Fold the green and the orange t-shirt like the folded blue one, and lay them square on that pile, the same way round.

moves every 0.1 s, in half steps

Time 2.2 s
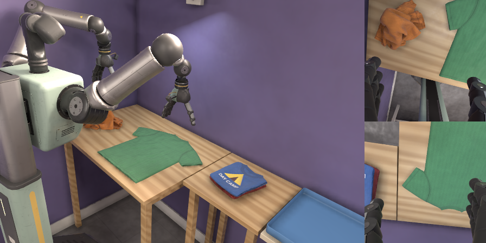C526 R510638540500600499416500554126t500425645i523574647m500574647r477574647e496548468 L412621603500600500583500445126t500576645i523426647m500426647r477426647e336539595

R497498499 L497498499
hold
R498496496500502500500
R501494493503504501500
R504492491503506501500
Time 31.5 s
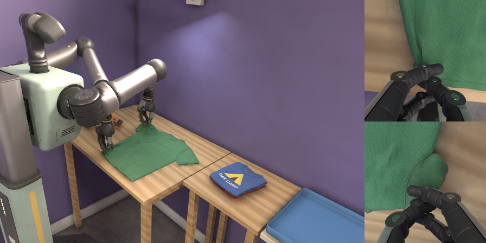C526 R463683614493600505407492537000t500507640i523485638m500519652r477485638e481585540 L421690550497600503571504429000t500495643i523516639m500486651r477515638e388577597

R483528515496484491500 L493512504496500497500
R484534517496484491500 L495514503
R485538514496486493500 L493516504498500496500
R487536511497488495500 L495516503498500496500
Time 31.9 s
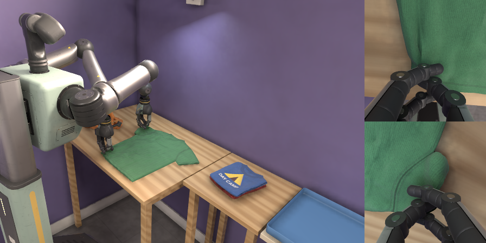C526 R460691618498600501404498526000t500508640i523485638m500519652r477485638e472588547 L420693551499600501571502429000t500496643i523516639m500486651r477515638e386579599

R490528507497492495500 L496514502496500497500
R493520504500494496500 L498510501
R498510501501496497500 L497504499
hold
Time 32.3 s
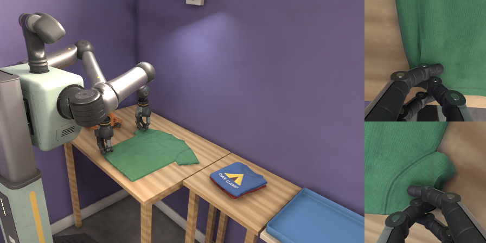C526 R459695619500600500402500522000t500507640i523485638m500519652r477485638e468591550 L420695551500600500571500429000t500496643i523516639m500486651r477515638e385581601

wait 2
Rt500517488 Lm500531486
Rt500513491i500504502m500467486r500503502 Lt500483486i500496502m500525490r500497502
R496502497t500500498i500514506m500478491r500514506 Lt500498496i500486505m500516493r500487505
Rt500484503i500520507m500489494r500523507 Lt500512501i500481506m500505496r500480507
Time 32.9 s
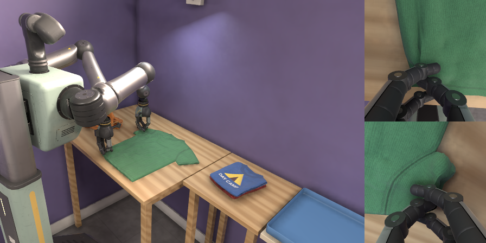C526 R459695619500600501402500522000t500506640i523492641m500518652r477491642e468592550 L420695551500600500571500429000t500497642i523509641m500486651r477509641e385581601

Rt500480505i500521506m500492494r500522506 Lt500520505i500480506m500502497r500480506
Rt500480505i500515504m500492494r500516504 Lt500519503i500484504m500503495r500484504
Rt500483503m500493495r500509502 L499500498t500535507i500499501m500510496r500500501
R499498498t500492500r500506501 Lt500540503i500510497m500516494r500511497
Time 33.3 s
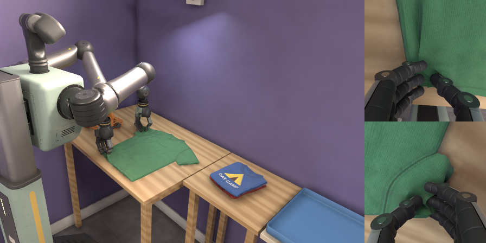C526 R459695619500600500402500522007t500485646i523508646m500510645r477510646e468592550 L420695552500600500571500429010t500521649i523495646m500493646r477494646e385581601

Rt500499499m500496499r500501501 Lt500507498i500520494m500521494r500521493
Rt500501500i500506501m500501500r500502500 Lt500495496i500513495m500514495r500514495
Ri500506501m500502500 Lt500484496i500497501m500497501r500497501
Ri500506501m500503500 Lt500486497i500481505m500482505r500481505
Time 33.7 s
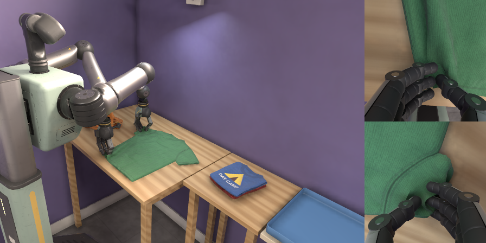C526 R459695619500600500402500522007t500485645i523512646m500510645r477512647e467592550 L420695551500600500571500429000t500523646i523506642m500505642r477506642e385581601

Ri500505501m500503501 Lt500489498i500480505m500479505r500480505
Lt500493499i500485503r500485503
Rt500499500i500504501m500503501r500501500 Li500493501m500493501
R496500497t500498500i500505500m500504501r500502500 L498500501t500501500i500494501m500495501r500494501
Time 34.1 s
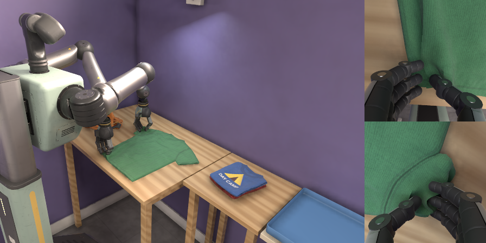C526 R459695619500600500402500522011t500485645i523515647m500513646r477513646e468592550 L420695551500600500571500429010t500515645i523488646m500488646r477488646e385581601

Lr500496500
Rr500502500
Lt500501500i500499500m500499500r500499500
Rt500498500i500504501m500501500r500503500 L497500499t500502500i500497500m500497500r500497500
R497500499t500499500i500503501m500499500r500501500 Lt500501500i500499500m500499500r500499500
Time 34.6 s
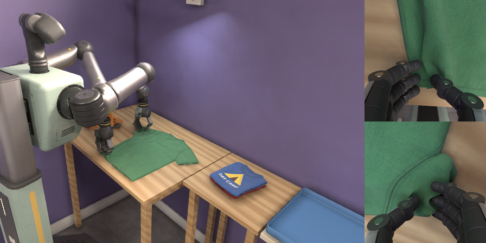C526 R459696619500600500402500522015t500483645i523517646m500516647r477515647e468592550 L420696552500600500571500429014t500517645i523485647m500485647r477485647e385581601

R496502500t500496500i500506501m500503500r500504500 L496500500t500504500i500496500m500496500r500496500
R495502498t500499500i500503501m500501500r500501500 L496502502t500501500i500499500m500499500r500499500
R495502498t500496500i500507501m500505500r500504500 L496502502t500504500i500497500m500496500r500496500
R494502501t500496500i500508501m500505500r500504500 L496500502t500504500i500496500m500496500r500496500
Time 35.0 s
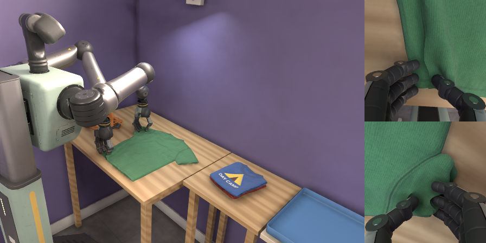C526 R458696619500600500402500522019t500481645i523518646m500518647r477518647e467592551 L420696552500600500571500429019t500519645i523483647m500483647r477482647e385582601

R492502502m500506500 L493500504t500505500i500495500
R491500500t500497500i500508501r500502500 L492500506
R487500500m500503500 L490500507t500504500
R483502502t500498500 L489500510i500499500
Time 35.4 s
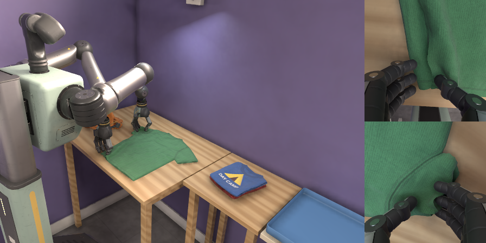C526 R456696619500600500402500522027t500478645i523522646m500523646r477521647e466592551 L418696553500600500571500429027t500524645i523479647m500479647r477479647e383582602

R481502503m500499500 L487500511i500501500
R479500504t500499500m500498500 L487500511i500501500
R481500503i500504502 L487500511t500498500m500501500r500501500
R481500503m500498500 L487500511t500493498i500503499m500504499r500504499
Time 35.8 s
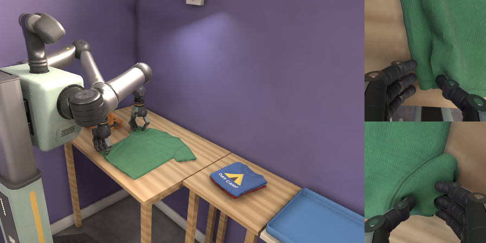C526 R453696620500600500402500522027t500477645i523523646m500522646r477521647e464593552 L416696556500600500571500429029t500525645i523479647m500479647r477479647e381581604

R485500501i500503502 L490500507t500488496i500505498m500506498r500506498
R487502500500500500500 L492500506t500488496i500506498m500506498r500506498
R491496500 L495494503t500493498i500503499m500504499r500503499
R493488499i500504502 L496486502t500499501i500501501m500501501r500501501
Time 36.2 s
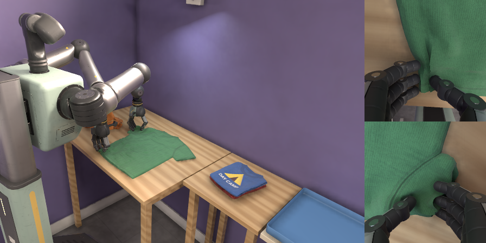C526 R450696621500600500402500522026t500477645i523522647m500521646r477521647e462593553 L414696558500600500571500429012t500515642i523484645m500485645r477485645e379581606

R495478498i500503501 L496476502t500503502i500499501r500499501
R497466499 L497466499
R497462499i500498499 L497462499t500507502i500496501m500495501r500495501
R497460499i500497499 L497462499i500495501
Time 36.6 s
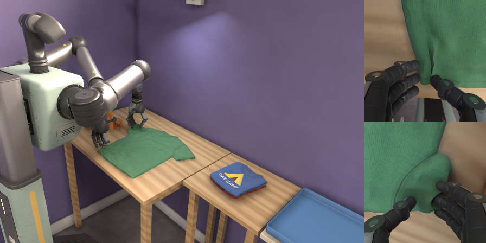C526 R450690621500600500402500522026t500477645i523524648m500521646r477521647e462589552 L414689558500600500571500429016t500517644i523483646m500484646r477483646e376576606

R499466498i500497499 L499468498
R498476496 L499476498t500503501m500497500
R498486496 L500486500i500499500
hold
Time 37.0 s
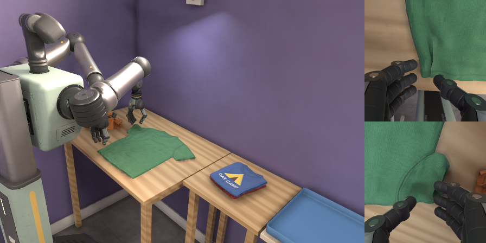C526 R449684621500600500402500522026t500477645i523522647m500521646r477521647e463586551 L413684558500600500571500429025t500522645i523479647m500479647r477480647e374573606

Ri500499500 L499498498
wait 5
R501498497
hold
hold
R499498498500494500500 L501504497500496500500t500499500i500501500m500501500r500501500
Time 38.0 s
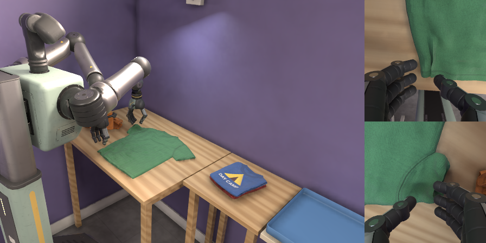C526 R450684621500600500402500522026t500477645i523521647m500521646r477521647e463586551 L413684558500600500571500429026t500522645i523479647m500479647r477480647e374573606

R499498498500486500500 L504510494503490501500t500496499m500502500r500502500
R499496498500474500500 L507516492504486503500t500487495i500506498m500507498r500507498
R498496496500464500500e487486502 L508520489504484503500t500497500i500503500m500503500r500503500e526512489
R498494496499454498500 L508522489501486502500t500499500i500501500m500501500r500501500e523514488
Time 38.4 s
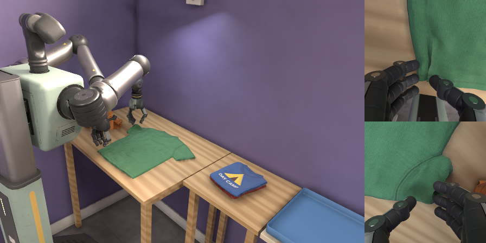C526 R449684621500600500400500500026t500477645i523521647m500521646r477521647e462584551 L415688557498600502578503437015t500516643i523483646m500483646r477484646e378575604

R498492496499444498500e492492502 L505522493501490502500t500494498i500504499m500504499r500504499e519516493
R498494496500438500500e498500501 L503520496t500502501i500500501m500500501r500500501e513518496
R499494498500436500500e498502501 L501522497t500499500i500501500m500501500r500501500e511520499
R499494498500434500500 L501520497t500493498i500504499m500504499r500504499
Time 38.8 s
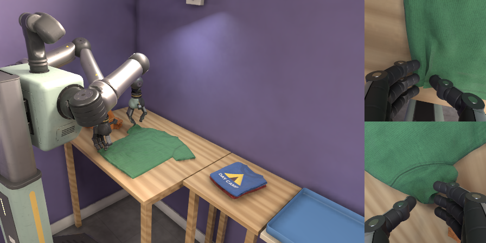C526 R449683621500600500411500454026t500477645i523521647m500521646r477521647e461582551 L416693556497600502580503440014t500515644i523483646m500484646r477485646e382578603

R499494498500434500500e495500503 L501518497t500502501i500500501m500501500r500501500
R496494497499436498500e495504503 L500516496i500500501m500500501r500499501
R496494497499438498500e496504502 L498510496m500498501r500497501
R497496499500442500500e497506504 L499504498
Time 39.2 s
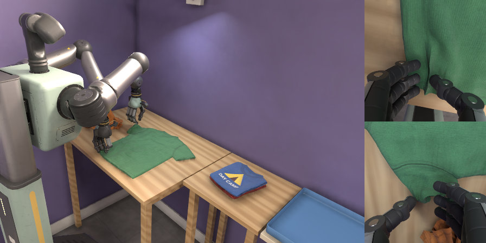C526 R449682621500600500442500418026t500477645i523521647m500521646r477521647e461581551 L416696556497600502580503440013t500516644i523484647m500485647r477485646e383581603

R499498498500446500500 Lt500504501i500498500m500498500r500497500
R499498498500448500500e496506504 Lt500505501i500497500m500496500r500495500
R496498497499446498500 L497502499
R496500497499440498500e496504502 L496500502t500508501i500494500m500494500r500493501
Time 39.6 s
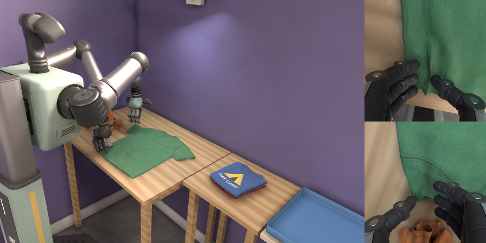C526 R448682621500600500480500402026t500477645i523521647m500521646r477521647e460581551 L416696556497600502580503440018t500518644i523482646m500482646r477482646e383581603

R496500497500430500500e497506504 L495500503i500496500r500495501
R498500496498422501500e499508503 L493502504t500511501i500493500m500494500r500492501
R498500496499416498500 L492502502t500509501i500498500m500498500r500495500
R496500497500412500500e497506504 L492502502t500512501i500496500m500496500r500492500
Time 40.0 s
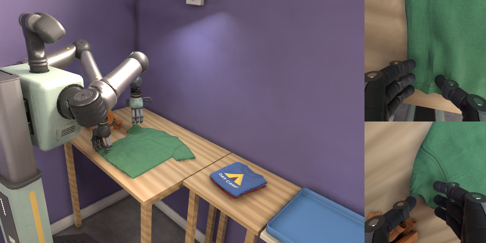C526 R448682621500600500539500408026t500477645i523521647m500521646r477521647e460581551 L415696557497600502580503440030t500525644i523477646m500477646r477476646e382581604

R496500497500414500500 L495502503i500498500m500498500
R496502497500420500500e497508504 L495502503t500511501i500496500m500496500r500492500
R498500496499426498500e497510504 L495502503
R498500496499438498500 L495502503t500511501i500495500m500495500r500497500
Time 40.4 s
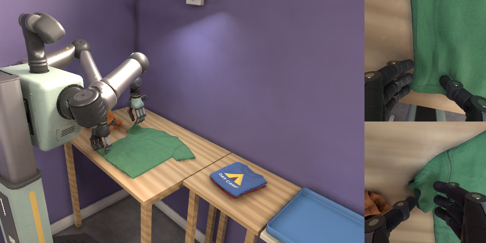C526 R448683621500600500583500444026t500477645i523521647m500521646r477521647e460582551 L414696558498600501580503440041t500532645i523474647m500474646r477469646e380581605

R499500498500450500500e497508504 L496502500i500496500r500500501
R498500496500464500500 L496502500t500510500i500495500m500495500r500499500
R498500496500478500500 Lt500508500
R499498498500490500500
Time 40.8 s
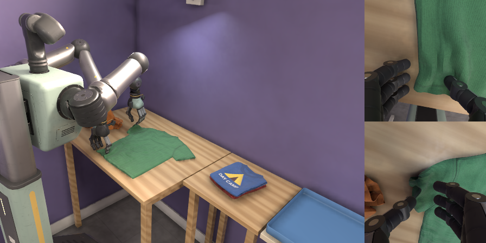C526 R447683621500600500594500465026t500477645i523521647m500521646r477521647e460581551 L413696558498600501580503440053t500539645i523469647m500469646r477468647e379581605

L499500498t500504501
R501498497500500500500 L499494498t500501501
L499486498t500500501r500501500
L501476497t500497500
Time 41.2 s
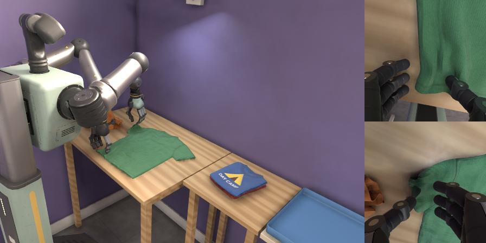C526 R447683621500600500594500466026t500477645i523521647m500521646r477521647e460581551 L413694558497600502580503440055t500540645i523468647m500468646r477468646e379580605

L501466497t500494500
L499462498t500494500
L499464498
L499472498
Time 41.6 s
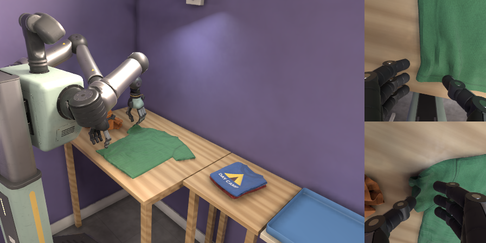C526 R447683621500600500594500466026t500477645i523521647m500521646r477521647e460581551 L413687558497600502580503439049t500535645i523468647m500468646r477468646e377575605

L499480498
L499490498
hold
hold
hold
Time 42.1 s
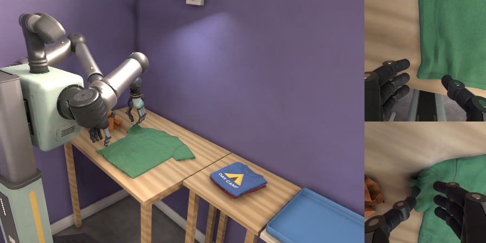C526 R447683621500600500594500466026t500477645i523521647m500521646r477521647e460581551 L413685558497600502580503440049t500535645i523468647m500468646r477468646e376573605

R497498499t500501500 L499500498500488500500t500499499
L499500498500476500500t500492499i500503500m500503500r500503500
R497500499499502498500i500499500r500499500 L499498498499460498500t500498500i500501500m500501500r500501500
R497500499499504498500t500501500m500499500 L497498499499444498500t500496500i500505500m500504500r500504500
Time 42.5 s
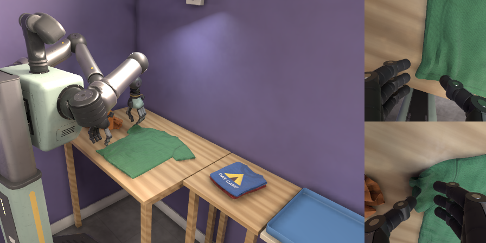C526 R447683621500600500594500465025t500478645i523521647m500521646r477521647e459582552 L413685558497600501589503455044t500531645i523469647m500470646r477470647e375574606

R496500502499504498500t500503499i500498500r500498500 L496500500499428498500t500495500i500505500m500505500r500505500e490512512
R495500503499504498500t500501500i500499500r500499500 L497500499498416496500i500505500
R495500503499506498500e488516508 L496500497498408496500t500495500i500505500m500505500r500505500
R495500503501506497500m500499500r500499500e491520509 L495500498499404498500t500495500i500505500m500505500r500505500
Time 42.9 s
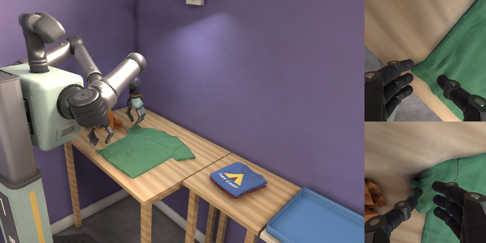C526 R446684622502600499592498462023t500479645i523519647m500520646r477520646e457583553 L412685558500600499599501513035t500527645i523475647m500474646r477474646e372577609

R495500503500506496500 L497500499499406498500t500495500i500505500r500505500
R495500503498506496500t500501500i500499500 L497500499497414499500t500495500i500505500m500505500r500505500
R493502504499506498500t500503499i500498499 L497500499497422499500t500495500i500505500m500504500r500505500e487512511
R494502505499508498500t500506498i500496499m500498499r500498499 L497500499499430498500t500495500i500505500m500504500r500505500
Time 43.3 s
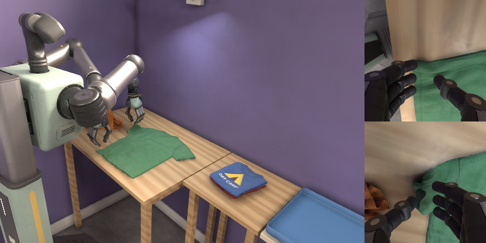C526 R445684623504600498590496458022t500479645i523519647m500519646r477519646e455585554 L412685559502600497570501571024t500521645i523480647m500480646r477480646e370581611

R496502504498508496500t500501500i500499500m500500501r500499500 L497500499497434499500m500504500r500504500
R496502504498508496500t500504499i500498500m500498500r500498500 L497502499496434502500t500492497i500504499m500504499r500504499
R495502503498506496500t500498501i500501501m500500501r500500501 L497504499496430502500t500499500i500501500m500501500r500501500
R495502503500506496500t500501500i500499500m500499500 L499506498496422500500t500497500i500502500m500501500r500501500e489516510
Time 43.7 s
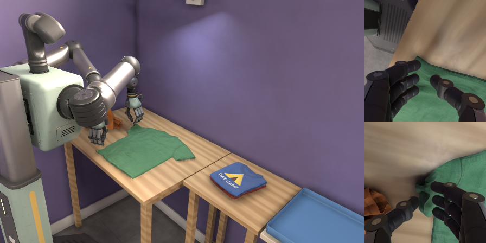C526 R444685624506600496588493453018t500483644i523517646m500518647r477517646e450588556 L412686559503600496527503596015t500516644i523484646m500483646r477484646e368584613

R495502503501508497500t500499501i500501500m500499500 L497508499494414501500t500492497i500505499m500504499r500505499
R496504502499506498500t500499501i500499500r500499500 L497508499494412501500t500501500i500501500m500499500r500500501
R496504502499506498500 L497508499494414501500t500503501i500499500m500500501r500499500
R495504503499504498500i500501500 L496510497494418501500i500497501m500499501e487520511
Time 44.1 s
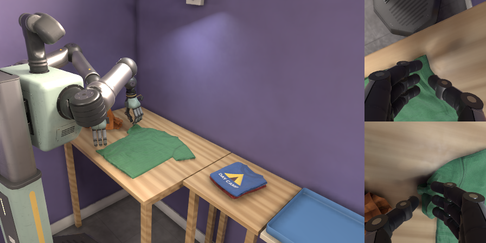C526 R443686626507600495585491448019t500481645i523517647m500517647r477517647e446590557 L411688559505600494463507593013t500514643i523486646m500484646r477485646e365589615

R498504501499504498500t500501500i500499500m500499500 L498510496494428501500
R497504499499504498500r500499500 L499510498496440500500
R498506496m500499500 L499510498497458499500
R499504498 L499510498498474501500
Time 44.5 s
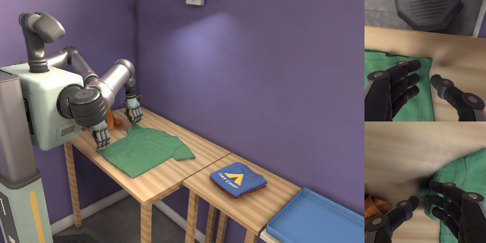C526 R443688626508599494584490446017t500482645i523516647m500517647r477517647e443592558 L411691559508599494427510567016t500517645i523484647m500484647r477484646e363593617

R501508497 L501512497498486501500
R500514496 L501512497
R500520496 L499514498
R498522496 L499514498
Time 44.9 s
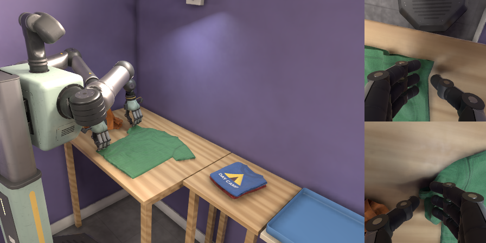C526 R443691626508599494584490446017t500482645i523516646m500516647r477516647e443594559 L411694559508599493423511562016t500517645i523484647m500484647r477484646e363596617

R498524496 L499514498
R501522497 L501512497
R500518496 L501510497
R500510496 L501506497
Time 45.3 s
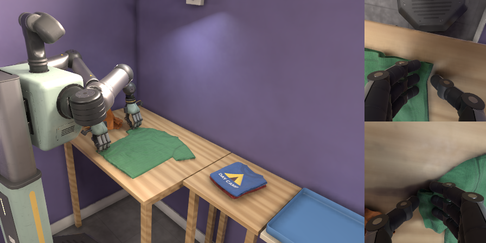C526 R442696626508599494584490446017t500482645i523516646m500516647r477516647e442598559 L411696559508599493423511562016t500517644i523484647m500484647r477484646e364597617

R501504497 L501506497
hold
R503502496
Lt500502501
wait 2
Rt500501500i500499500m500498500r500498500 L501504497t500501501i500502500m500502500r500501500
Rt500502500m500499500 L502502495t500500501m500501499r500500501
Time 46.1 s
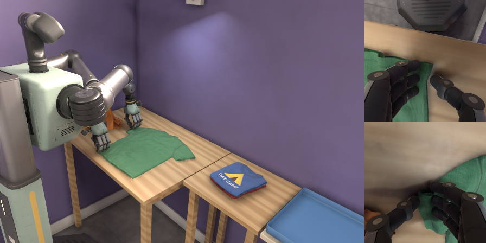C526 R442696627508600494584490446015t500483645i523516646m500516647r477516647e442598559 L411696559508599493423510562015t500517644i523485647m500484647r477484646e364597617

R504502496t500506498i500497499m500497499r500496499 Lt500497499i500503499m500503499r500502500
R505502493t500510496i500495498m500495498r500495498 L504504494t500492498i500504499m500504499r500504499
R507502492t500510496i500495498m500495498r500495498 L505504493t500493498
R507500492i500496499m500496499r500496499 L505502493t500493498i500504499m500504499r500504499
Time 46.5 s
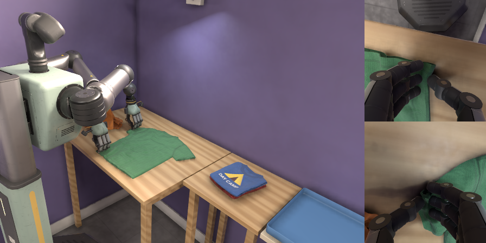C526 R444697626508599494584490446004t500491642i523511645m500512645r477511645e443598559 L412696559508599493423511562006t500511643i523489646m500488645r477488646e365598617

R505500493t500504499 L505500493t500494498i500504499m500504499r500504499
R504498494i500498500m500497500 L504500494t500494498i500503499
R502498495t500502500r500499500 Li500503500m500503500
Rt500503499i500498500m500497499 L501500497i500502500r500502500
Rm500496499r500499500 Lm500504499
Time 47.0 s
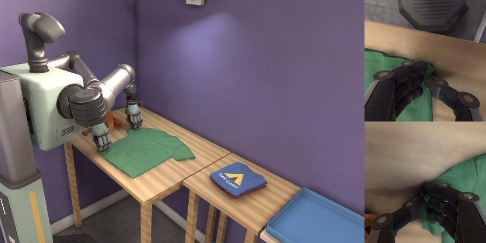C526 R444697625508599494584490446001t500493642i523508645m500511646r477508644e444597559 L412696558508599493423511562000t500508642i523493645m500490646r477492645e366598617

Ri500498500r500499500 Lt500496499i500502500r500502500
Rt500503499
Rr500499500 Lm500504499
Rt500504499m500496499 Lr500502500
Ri500499500r500499500 Lt500496499i500501500m500505499
hold
R500492496m500495499r500499500 L501496497t500495498i500502499
R502484495503502501500t500504499i500499500e512498496 L501492497503500501500m500506499
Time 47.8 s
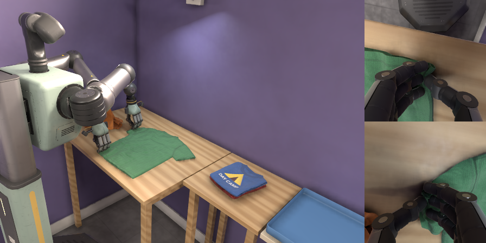C526 R444696625508599494584490446000t500493642i523507645m500512646r477507644e444597559 L412696558508599493423511562000t500507643i523495645m500490646r477494645e366598616

R503472496504502503500m500494498r500499500 L500486496504500503500m500506498r500501500
R504462494503502505500i500499500r500499500 L500480496504500504500t500495498i500501500e513478491
R505454493504504507500t500505498i500499500r500498500 L501476493504500504500e515474490
R504452491506504508500m500493498 L502476495504500504500e513476491
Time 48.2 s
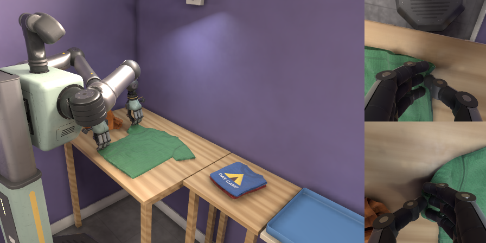C526 R445688625504600497583495444000t500494642i523506645m500512647r477505644e450592557 L412692558505600496422507563000t500507643i523496644m500490647r477495645e369594615

R504454491506502508500i500499500 L502476495503500505500i500501500r500501500
R505456493504502509500 L504478494503500505500t500494498m500507498
R509458491504504509500i500499500 L504482494504500504500e516478487
R515458486506504508500t500505498 L504484494504500504500e517468485
